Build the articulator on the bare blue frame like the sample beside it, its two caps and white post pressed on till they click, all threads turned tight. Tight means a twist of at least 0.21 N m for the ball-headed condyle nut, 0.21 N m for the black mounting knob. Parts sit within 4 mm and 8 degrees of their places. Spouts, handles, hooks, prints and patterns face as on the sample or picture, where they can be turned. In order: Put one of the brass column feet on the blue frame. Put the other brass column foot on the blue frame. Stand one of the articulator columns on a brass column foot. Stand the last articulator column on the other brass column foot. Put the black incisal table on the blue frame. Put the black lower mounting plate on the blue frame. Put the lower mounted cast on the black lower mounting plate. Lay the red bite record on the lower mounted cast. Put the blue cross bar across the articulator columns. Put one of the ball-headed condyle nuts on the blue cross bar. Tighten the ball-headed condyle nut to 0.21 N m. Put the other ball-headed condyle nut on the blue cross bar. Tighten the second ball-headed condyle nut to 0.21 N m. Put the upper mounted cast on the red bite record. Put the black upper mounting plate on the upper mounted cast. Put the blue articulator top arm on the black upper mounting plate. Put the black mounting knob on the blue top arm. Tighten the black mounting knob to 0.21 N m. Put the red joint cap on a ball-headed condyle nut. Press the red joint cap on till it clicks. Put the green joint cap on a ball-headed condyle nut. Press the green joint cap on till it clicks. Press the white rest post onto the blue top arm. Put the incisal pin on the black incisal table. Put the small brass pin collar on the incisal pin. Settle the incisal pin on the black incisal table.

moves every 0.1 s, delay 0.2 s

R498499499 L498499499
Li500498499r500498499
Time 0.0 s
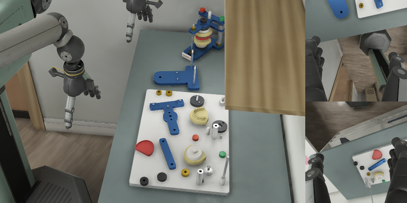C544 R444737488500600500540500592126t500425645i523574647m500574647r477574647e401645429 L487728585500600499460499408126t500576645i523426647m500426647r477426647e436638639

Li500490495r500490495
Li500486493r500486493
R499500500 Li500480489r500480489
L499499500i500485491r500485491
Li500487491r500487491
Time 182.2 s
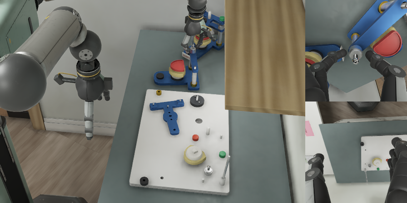C544 R461711456500600500510500600126t500425645i523574647m500574647r477574647e441620386 L544773612499600499431499427036t500528645i523398629m500474646r477398629e476678592

hold
L497499499501499499500t500497500m500502500
Lt500495500m500504500
L497498499500500499500
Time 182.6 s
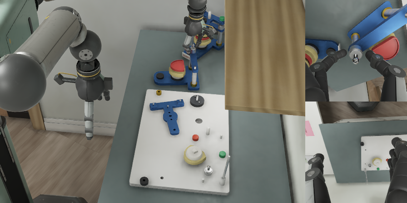C544 R461711456500600500510500600126t500425645i523574647m500574647r477574647e441620386 L544772612499600500434499425036t500528645i523398629m500474646r477398629e476678593

L497498499500501499500t500495500m500504500
Lt500495500m500504500
L498499498500500500500t500495500
Lt500501500m500504500
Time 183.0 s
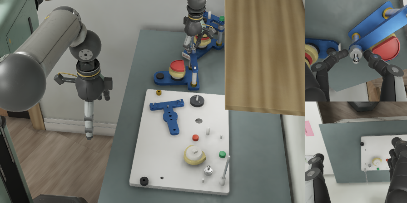C544 R461711456500600500510500600126t500425645i523574647m500574647r477574647e441620386 L544772612501600500434500425027t500523645i523398629m500478646r477398629e475678595

L498498498500503500500t500497499m500504499
L497499499500519500500t500491497i500504504m500513496r500503503
L497499499500537500500t500485494i500506505m500520491r500506505
L497498499500548500500t500484494i500506505m500522491r500506505
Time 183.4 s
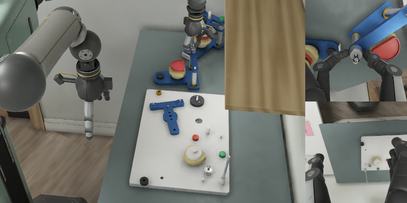C544 R461711456500600500510500600126t500425645i523574647m500574647r477574647e441620386 L544773612500600500430500428024t500522645i523398629m500480646r477398629e475678594

L497498499500554500500t500484494i500506505m500522491r500506505
L497498499500556500500i500506505r500506505
L498498499500557500500i500507505r500506505e501490498
L498498499500557500500r500506504
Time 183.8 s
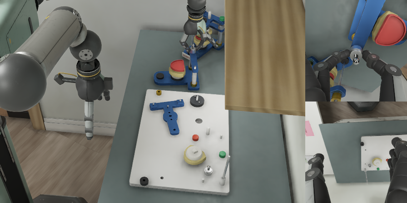C544 R461711456500600500510500600126t500425645i523574647m500574647r477574647e441620386 L544773612500600500400500494020t500520644i523404635m500482646r477404635e475675596

L498498499499557500500e504499495
L498498499499558501500i500504502e504504492
L498498499500557500500i500504503e505505494
L498498498500557500500i500505503r500497498e503503493
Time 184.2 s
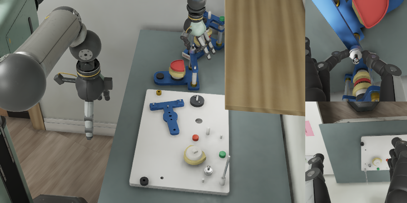C544 R461711456500600500510500600126t500425645i523574647m500574647r477574647e440620386 L544773612500600499430501572020t500519644i523411640m500482646r477414642e475672596

L497499498500557500500e502505494
L497498498500558500500i500500499
L498498499500558500500i500500499e504502495
L498498499500556500500i500502501e504504494
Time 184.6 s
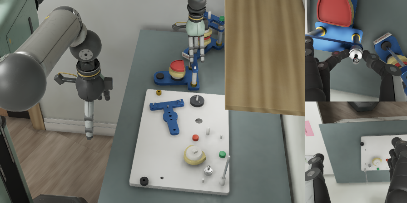C544 R461711456500600500510500600126t500425645i523574647m500574647r477574647e441620386 L544773612500600499509501600020t500519644i523416643m500482646r477415642e475672596

L497498498500557500500i500505503e502504496
L497498498500557500500e503502497
L497498499500558500500e502502497
L497498499500558500500e502502497
